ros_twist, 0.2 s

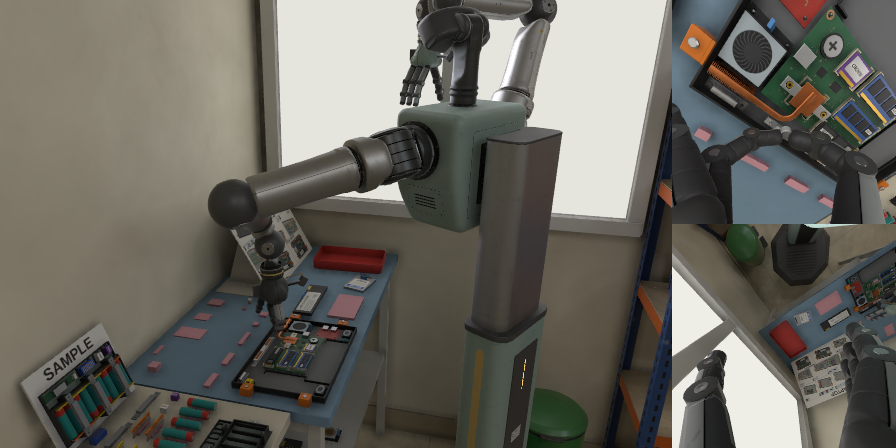R 292 -179 603, 0 0 -100, 0 100 0, 126, tips 0 -75 145, 23 74 147, 0 74 147, -23 74 147. L 352 344 44, -7 0 -100, -92 40 6, 5, tips 0 14 130, 23 -104 128, 0 -9 131, -23 -104 128. Base. Camera -660 1139 790, 66 -67 -34, -71 -71 0

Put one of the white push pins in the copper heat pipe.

right_twist: {linear: {x: 0.000, y: 0.000, z: 0.000}, angular: {x: 0.00, y: 0.00, z: 0.00}}
right_gripper: {position: 0.126}
right_thumb: {thumb_x: 0.000, thumb_y: 0.000, thumb_z: 0.000}
right_index: {index_x: 0.000, index_y: 0.000, index_z: 0.000}
right_middle: {middle_x: 0.000, middle_y: 0.000, middle_z: 0.000}
right_ring: {ring_x: 0.000, ring_y: 0.000, ring_z: 0.000}
left_twist: {linear: {x: -0.134, y: 0.029, z: -0.006}, angular: {x: 0.10, y: 0.03, z: 1.16}}
left_gripper: {position: 0.000}
left_thumb: {thumb_x: 0.000, thumb_y: 0.000, thumb_z: 0.000}
left_index: {index_x: 0.000, index_y: 0.000, index_z: 0.000}
left_middle: {middle_x: 0.000, middle_y: 0.000, middle_z: 0.000}
left_ring: {ring_x: 0.000, ring_y: 0.000, ring_z: 0.000}
cmd_vel: {linear: {x: 0.000, y: 0.000}, angular: {z: 0.00}}
